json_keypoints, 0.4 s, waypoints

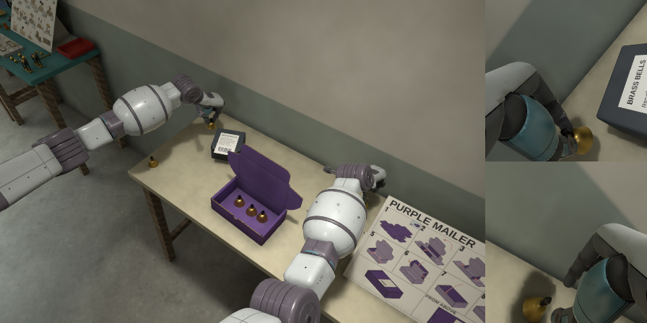R 1048 -270 882, 15 -23 -96, 98 -13 18, 20, tips 21 30 153, 23 86 155, 8 54 93. L 958 410 887, 4 20 -98, -98 18 -1, 0, tips 21 -44 153, 24 -72 155, 9 -55 82. Base. Camera 224 -346 1809, 52 41 -75, 64 -76 3
{"right": {"points": [1030.5, -242.7, 997.3, 1028.7, -267.4, 878.3, 1067.3, -272.5, 885.3], "thumb": [21.4, 30.1, 153.1], "index": [22.5, 85.9, 154.8], "middle": [8.5, 54.3, 92.8]}, "left": {"points": [953.4, 385.5, 1004.5, 948.6, 411.6, 887.0, 968.3, 408.1, 887.2], "thumb": [21.1, -44.4, 153.4], "index": [24.1, -72.0, 154.9], "middle": [8.9, -54.8, 81.7]}, "base": [0.0, 0.0, 0.000]}

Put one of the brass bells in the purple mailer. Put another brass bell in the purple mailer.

{"right": {"points": [1033.8, -237.3, 963.3, 1036.0, -262.5, 845.0, 1066.6, -266.6, 850.6], "thumb": [21.4, 35.1, 153.1], "index": [23.7, 79.1, 154.9], "middle": [8.1, 53.4, 92.0]}, "left": {"points": [933.1, 345.5, 1064.6, 931.2, 371.7, 947.1, 950.3, 365.9, 947.2], "thumb": [22.1, -49.6, 152.1], "index": [25.1, -65.5, 152.9], "middle": [8.8, -54.8, 81.9]}, "base": [0.3, 0.2, 0.000]}
